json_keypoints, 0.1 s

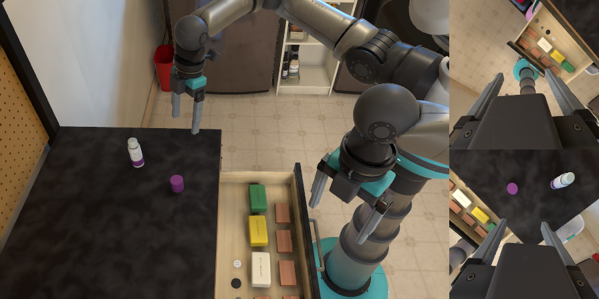R 370 -442 337, 16 -1 -99, -2 -100 1, 66. L 401 -3 442, 0 0 -100, 0 -100 0, 80. Camera 746 91 949, -46 -48 -74, -72 69 0
{"right": {"points": [350.5, -440.4, 455.7, 370.4, -398.7, 336.9, 368.9, -484.7, 337.6]}, "left": {"points": [400.5, -2.7, 562.0, 400.7, -52.8, 442.1, 400.6, 47.2, 441.9]}}

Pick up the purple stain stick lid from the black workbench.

{"right": {"points": [365.4, -421.3, 409.3, 399.4, -380.3, 293.6, 397.1, -466.2, 294.3]}, "left": {"points": [400.5, -2.5, 562.0, 400.7, -52.7, 442.0, 400.6, 47.3, 441.9]}}
